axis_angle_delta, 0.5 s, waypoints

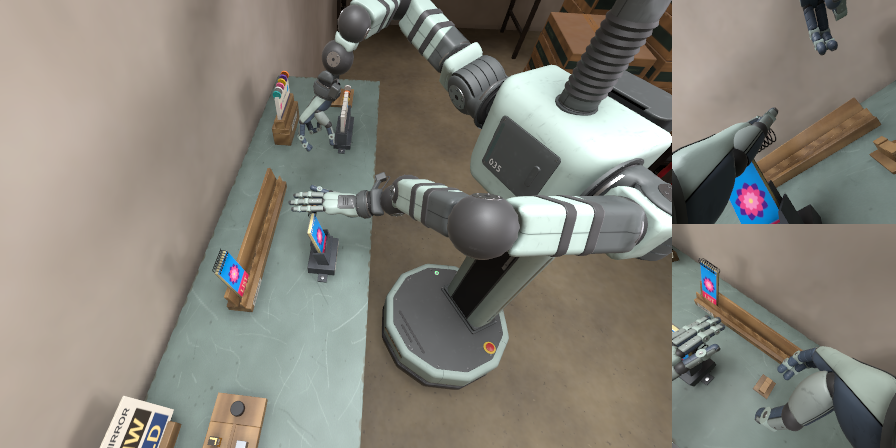R 421 -324 218, -10 45 -89, 81 -48 -34, 50, tips 13 8 105, 20 70 105, 5 71 106, -8 33 55. L 470 -200 113, 35 -43 -83, -83 28 -49, 25, tips 47 -87 62, 22 -120 81, 3 -129 86, -14 -123 80. Base. Camera 648 300 758, -24 -55 -80, -92 40 0

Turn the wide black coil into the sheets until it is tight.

right position: 0.1 0.0 -0.1; thumb: 0.0 0.0 0.0; index: 0.0 0.0 0.0; middle: 0.0 0.0 0.0; ring: 0.0 0.0 -0.1
left position: -1.9 1.1 1.2; rotation: -0.45 0.85 -0.30 0.7; gripper: 2.5; thumb: -0.1 0.0 0.0; index: 0.0 0.1 0.1; middle: 0.0 0.1 0.1; ring: -0.1 0.1 0.1
base: 0.0 0.0 0.0
